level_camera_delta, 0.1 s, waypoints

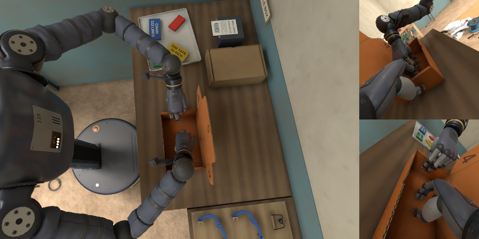R 10 885 103, 2 100 1, 6 -1 100, 26, tips 13 27 123, 23 67 124, 6 68 125, -10 40 63, -22 40 57. L -18 857 225, 7 98 -21, -10 21 97, 3, tips 15 -35 123, 22 -53 123, 5 -53 124, -10 -44 55, -22 -42 50. Base. Camera 902, 0 97 23, 100 0 0

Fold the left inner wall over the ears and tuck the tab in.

R501525497499499503509t502494501i501506501m500505500r500500501l501500502 L503519498500500505497t500499500i500500499m500501499r500500501l500500500 B500500500
